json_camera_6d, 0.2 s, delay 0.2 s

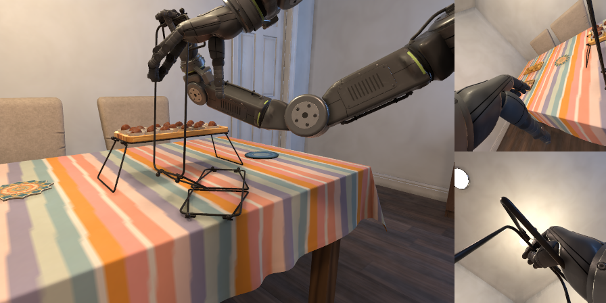R -146 -311 642, -70 -30 -64, 35 -94 6, 0, tips 11 47 100, 18 41 104, 3 39 104, -10 38 102, -23 44 91. L -58 -104 429, -26 93 24, 96 28 -4, 81, tips 13 10 103, 18 -89 104, 3 -90 105, -11 -90 102, -24 -88 86. Camera 286, 1 -98 -22
{"right": {"position": [-0.146, -0.311, 0.642], "rotation": [0.621, 0.180, -0.763, 0.347, -0.936, 0.062], "gripper": 0.000, "thumb": [0.011, 0.047, 0.100], "index": [0.018, 0.041, 0.104], "middle": [0.003, 0.039, 0.104], "ring": [-0.010, 0.038, 0.102], "little": [-0.023, 0.044, 0.091]}, "left": {"position": [-0.058, -0.104, 0.429], "rotation": [0.102, -0.220, 0.970, 0.959, 0.280, -0.037], "gripper": 0.081, "thumb": [0.013, 0.010, 0.103], "index": [0.018, -0.089, 0.104], "middle": [0.003, -0.090, 0.105], "ring": [-0.011, -0.090, 0.102], "little": [-0.024, -0.088, 0.086]}}

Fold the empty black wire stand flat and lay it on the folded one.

{"right": {"position": [-0.143, -0.312, 0.639], "rotation": [0.661, 0.174, -0.730, 0.364, -0.925, 0.109], "gripper": 0.000, "thumb": [0.018, 0.071, 0.082], "index": [0.016, 0.023, 0.094], "middle": [0.004, 0.030, 0.099], "ring": [-0.010, 0.038, 0.102], "little": [-0.023, 0.044, 0.091]}, "left": {"position": [-0.058, -0.104, 0.430], "rotation": [0.102, -0.221, 0.970, 0.959, 0.280, -0.037], "gripper": 0.081, "thumb": [0.013, 0.010, 0.103], "index": [0.018, -0.089, 0.104], "middle": [0.003, -0.090, 0.105], "ring": [-0.011, -0.090, 0.102], "little": [-0.024, -0.088, 0.086]}}
